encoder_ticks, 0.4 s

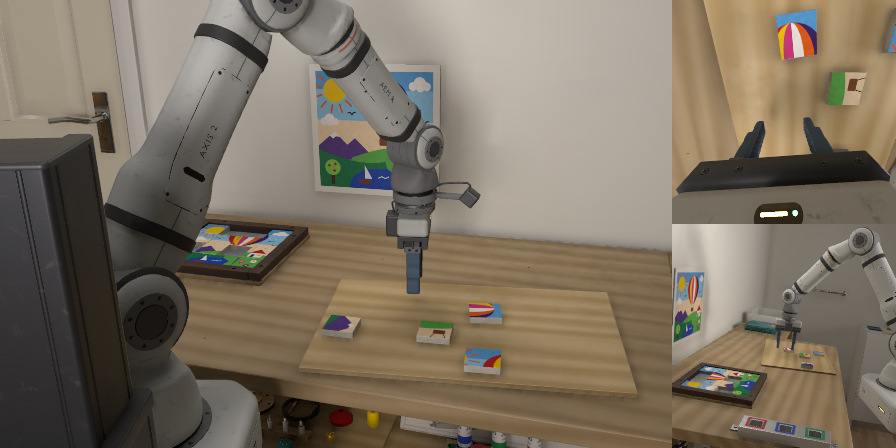R joints 42 29 108 1 43 53, 438 -335 60, 0 1 -100, -100 9 0, 55. Torso joints 428. Base. Camera -669 -313 561, 94 9 -34, 8 -100 -4
2523,2378,3280,2055,2535,2651,55,428,0,0,2048

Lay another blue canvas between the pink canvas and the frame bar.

2630,2443,3178,2051,2573,2524,55,428,0,0,2048
